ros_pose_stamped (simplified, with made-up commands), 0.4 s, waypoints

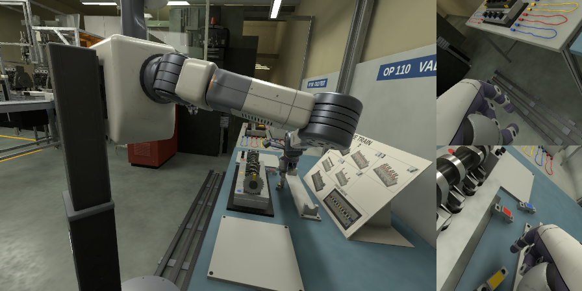R 564 -264 913, 2 1 -100, 82 57 2, 56, tips 15 -2 124, 15 95 125, 7 44 74, -10 40 66, -21 39 59. L 545 420 1103, 0 0 -100, -95 -30 0, 0, tips 16 -48 121, 21 -80 125, 6 -43 74, -10 -40 66, -22 -39 59. Base. Camera -187 -659 1270, 65 71 -28, 75 -66 7
right_pose: {position: {x: 0.5644, y: -0.2639, z: 0.9131}, orientation: {x: 0.463, y: 0.887, z: 0.008, w: 0.007}}
right_gripper: {position: 0.0562}
right_thumb: {thumb_x: 0.0146, thumb_y: -0.0018, thumb_z: 0.1239}
right_index: {index_x: 0.0146, index_y: 0.0949, index_z: 0.1252}
right_middle: {middle_x: 0.0067, middle_y: 0.0439, middle_z: 0.0742}
right_ring: {ring_x: -0.0098, ring_y: 0.0402, ring_z: 0.0659}
right_little: {little_x: -0.0214, little_y: 0.0394, little_z: 0.0592}
left_pose: {position: {x: 0.5448, y: 0.4204, z: 1.1026}, orientation: {x: 0.805, y: -0.593, z: 0.001, w: 0.001}}
left_gripper: {position: 0.0000}
left_thumb: {thumb_x: 0.0164, thumb_y: -0.0477, thumb_z: 0.1210}
left_index: {index_x: 0.0210, index_y: -0.0805, index_z: 0.1251}
left_middle: {middle_x: 0.0060, middle_y: -0.0432, middle_z: 0.0745}
left_ring: {ring_x: -0.0099, ring_y: -0.0400, ring_z: 0.0657}
left_little: {little_x: -0.0216, little_y: -0.0387, little_z: 0.0591}
base: {forward: 0.0000, left: 0.0000, turn_left: 0.000}

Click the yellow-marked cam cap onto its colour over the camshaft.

right_pose: {position: {x: 0.5660, y: -0.2639, z: 0.9105}, orientation: {x: 0.646, y: 0.763, z: 0.002, w: 0.002}}
right_thumb: {thumb_x: 0.0147, thumb_y: -0.0017, thumb_z: 0.1239}
right_index: {index_x: 0.0146, index_y: 0.0951, index_z: 0.1252}
right_middle: {middle_x: 0.0066, middle_y: 0.0440, middle_z: 0.0743}
right_ring: {ring_x: -0.0098, ring_y: 0.0401, ring_z: 0.0660}
right_little: {little_x: -0.0214, little_y: 0.0397, little_z: 0.0591}
left_pose: {position: {x: 0.5450, y: 0.4198, z: 1.1028}, orientation: {x: 0.805, y: -0.593, z: 0.001, w: 0.001}}
left_thumb: {thumb_x: 0.0165, thumb_y: -0.0475, thumb_z: 0.1211}
left_middle: {middle_x: 0.0060, middle_y: -0.0432, middle_z: 0.0746}
left_ring: {ring_x: -0.0099, ring_y: -0.0400, ring_z: 0.0658}
left_little: {little_x: -0.0214, little_y: -0.0387, little_z: 0.0591}
base: {forward: 0.0001, left: 0.0000, turn_left: 0.000}
